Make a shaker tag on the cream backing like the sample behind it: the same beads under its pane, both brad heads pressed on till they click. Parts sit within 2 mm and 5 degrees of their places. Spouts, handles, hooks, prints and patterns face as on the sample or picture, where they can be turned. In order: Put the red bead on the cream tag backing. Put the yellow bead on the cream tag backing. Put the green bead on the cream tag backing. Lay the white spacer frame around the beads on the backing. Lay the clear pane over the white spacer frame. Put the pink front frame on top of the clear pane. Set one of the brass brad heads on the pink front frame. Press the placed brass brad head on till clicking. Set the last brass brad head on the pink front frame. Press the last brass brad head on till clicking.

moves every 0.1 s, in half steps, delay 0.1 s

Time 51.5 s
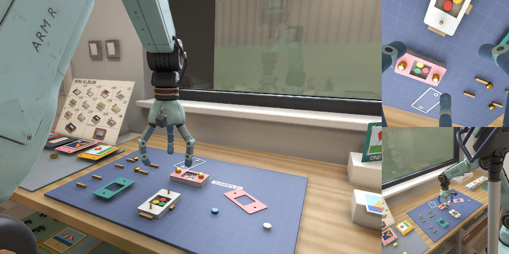C515 R485559408500600500417500555092t500441647i545526647m456526647e472460333

R528516592502512501500t500509500
R528520592503512499500t500504500i489494499m511494499
R527524592503512499500t500501500i499500500m501500500
R524530586503510499500t500501500i501501500
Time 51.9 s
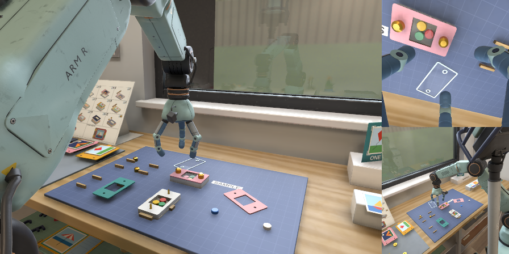C515 R491562428499600501422499562077t500450647i539522646m462522646e475476350

R524534573503510499500t500502500
R519534558501508498500i502501500
R512530540
R507526520503502499500m499500500
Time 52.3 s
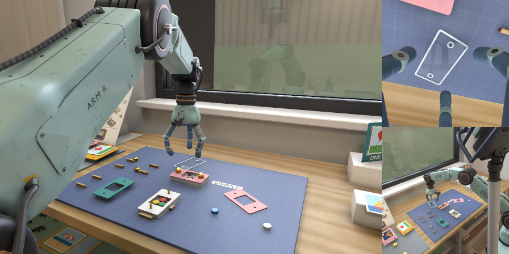C515 R495569443500600500426500567080t500451647i542524646m459524647e476492361

R503518508
hold
R500502500500500500500
hold
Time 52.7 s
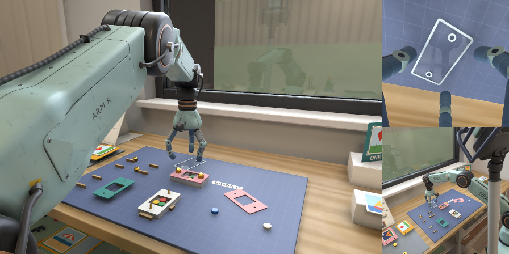C515 R495572445500600501427499568081t500451647i542524646m458524647e477494361

R500500500
R500502500
R500506500
R500514500499500502500
R500520500
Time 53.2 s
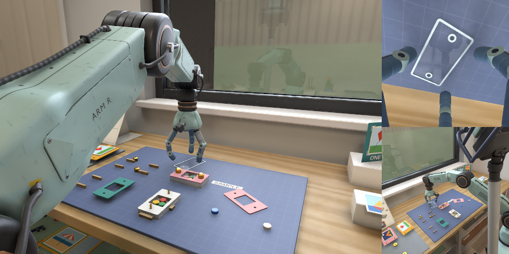C515 R495574445500600501427499568081t500451647i542524646m458524647e477494362

R500522500
R500516500
R500510500
hold
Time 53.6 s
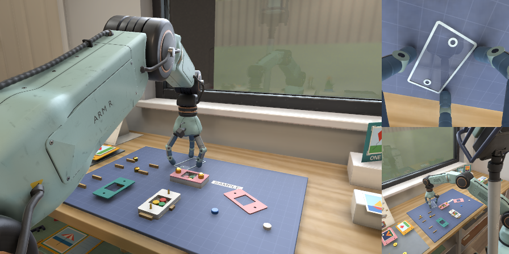C515 R495577445499600501427499568081t500451647i542524646m458524646e477496362

hold
Rt500505500i496497500m504498500
hold
Rt500505500
Rt500505500i496498500m504497500
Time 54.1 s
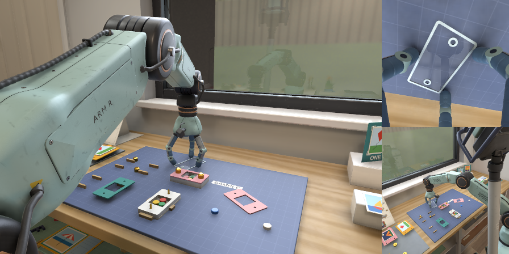C515 R496577445499600502427499568074t500456647i539522647m460523646e477495362

Rt500505500i496498500m504497500
Rt500505500i496498500m504497500
Rt500505500i496498500m499500500
Rt500506500i496497500m499501500
Ri499499500
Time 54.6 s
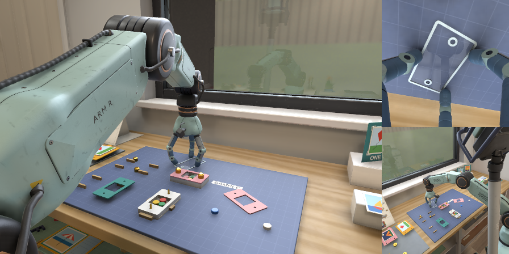C515 R496577445500600501427499568068t500459647i535521647m461523646e477496362

Rt500506499i501500500
Rt500507499
hold
Rt500505500
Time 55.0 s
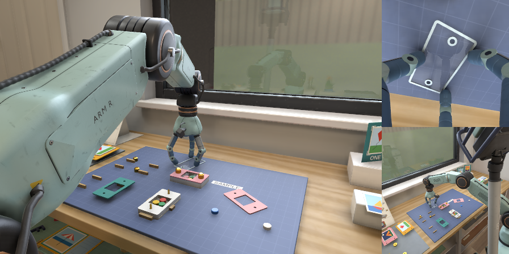C515 R496577445500600501427499568065t500464647i535520647m461523646e477496362

Rt500501500i499499500m501499500
Ri498499500m502499500
hold
hold
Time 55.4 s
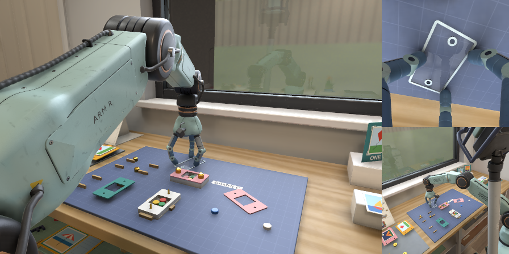C515 R496577445500600501427499568064t500464647i534520647m461523646e477496362

R500498500
R498492499
R499480497
R499468493500498500500
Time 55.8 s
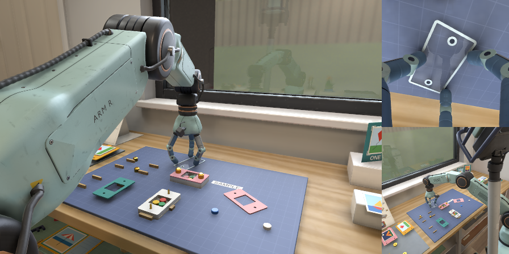C515 R495575445499600501427499568063t500464647i534520647m462523646e477494362

R495462481500496500500
R490462467500496500500
R484466450500494500500
R480472435500492500500
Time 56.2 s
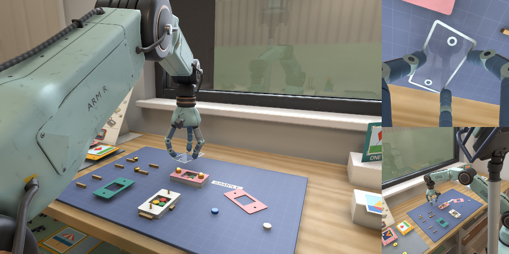C515 R493567437500600501424499565063t500464647i534520647m462523646e476483355

R476478423500490500500
R474482413498490499500
R472488406497488501500
R471496403499488502500
